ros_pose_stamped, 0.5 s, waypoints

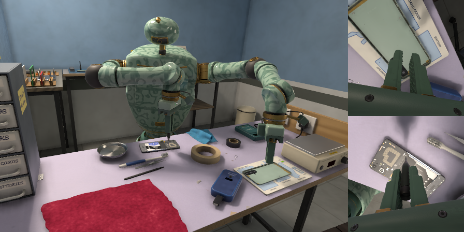R 526 24 91, 1 -1 -100, 89 -46 1, 11. L 712 342 71, 13 2 -99, 91 -40 11, 12. Base. Camera 1282 -34 419, -94 9 -34, 8 100 5
right_pose: {position: {x: 0.5261, y: 0.0238, z: 0.0908}, orientation: {x: 0.855, y: 0.519, z: 0.003, w: 0.007}}
right_gripper: {position: 0.0111}
left_pose: {position: {x: 0.7116, y: 0.3424, z: 0.0713}, orientation: {x: 0.835, y: 0.546, z: 0.059, w: 0.027}}
left_gripper: {position: 0.0120}
base: {forward: 0.0000, left: 0.0000, turn_left: 0.000}

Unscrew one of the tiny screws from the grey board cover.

right_pose: {position: {x: 0.5269, y: 0.0240, z: 0.0921}, orientation: {x: 0.855, y: 0.519, z: 0.003, w: 0.006}}
right_gripper: {position: 0.0000}
left_pose: {position: {x: 0.7118, y: 0.3425, z: 0.0709}, orientation: {x: 0.835, y: 0.546, z: 0.059, w: 0.027}}
base: {forward: 0.0000, left: -0.0001, turn_left: 0.000}
